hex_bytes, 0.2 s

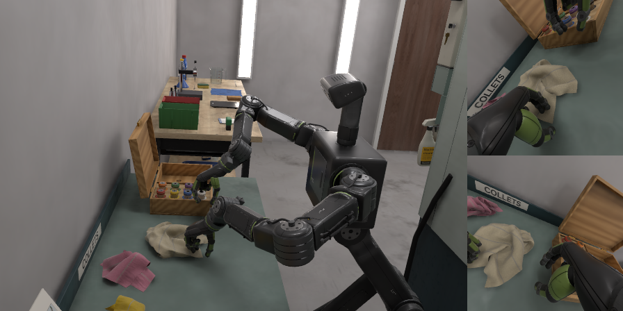R -57 684 1363, -4 99 -16, -98 0 21, 34, tips 15 22 124, 24 71 125, 7 72 125, -10 40 66, -22 39 59. L -54 768 1169, 4 100 3, 84 -2 -54, 34, tips 15 -22 124, 24 -71 125, 6 -71 125, -10 -41 66, -21 -40 59. Base. Camera 792, 2 35 94, 100 -7 0

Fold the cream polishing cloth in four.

800800800800800800A3C8008008008008008008008008008008008008008008007FD804867800800800A57800800800800800800800800800800800800800800800800800800
